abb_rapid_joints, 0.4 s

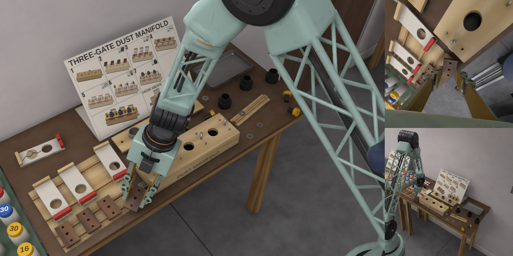R joints -19 38 123 66 19 10, 652 318 60, 8 34 -94, -81 -53 -26, 43. Torso joints 153. Camera 69 573 1117, 50 -40 -77, -61 -79 1
MoveAbsJ [-18.7,37.7,123.3,66.5,19.2,10.2], vmax, fine, tool0;
g_MoveTo 42.6;
Set_torso [152.7];

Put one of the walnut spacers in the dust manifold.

MoveAbsJ [-17.8,31.9,121.2,46.0,24.4,28.9], vmax, fine, tool0;
g_MoveTo 34.2;
